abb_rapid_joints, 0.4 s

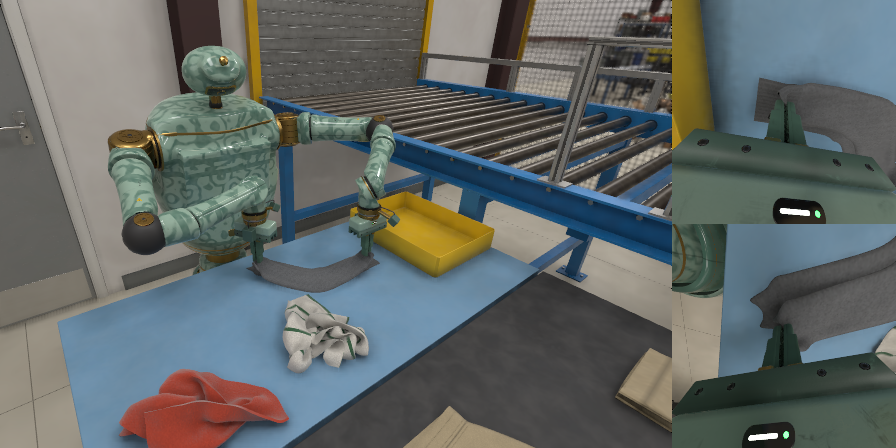R joints 82 16 -90 123 -147 117 -56, 330 -18 48, 0 0 -100, 84 54 0, 2. L joints 108 49 -114 104 -115 85 30, 497 260 54, 0 1 -100, 0 -100 -1, 3. Torso joints 262. Base. Camera 1200 -436 655, -69 56 -46, 62 78 3
T_ROB_R: MoveAbsJ [82.3,16.5,-90.4,122.6,-147.4,116.8,-56.1], vmax, fine, tool0;
T_ROB_R: g_MoveTo 2.4;
T_ROB_L: MoveAbsJ [108.2,49.0,-114.2,103.9,-114.7,84.6,29.6], vmax, fine, tool0;
T_ROB_L: g_MoveTo 2.6;
Set_torso [262.0];
Set_base [0.0,0.0,0.0];

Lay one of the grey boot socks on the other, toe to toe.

T_ROB_R: MoveAbsJ [82.5,14.2,-94.9,123.7,-147.2,113.0,-49.4], vmax, fine, tool0;
T_ROB_R: g_MoveTo 0.0;
T_ROB_L: MoveAbsJ [106.1,52.7,-115.4,106.8,-116.8,81.6,30.3], vmax, fine, tool0;
T_ROB_L: g_MoveTo 0.0;
Set_base [0.0,-0.2,0.0];
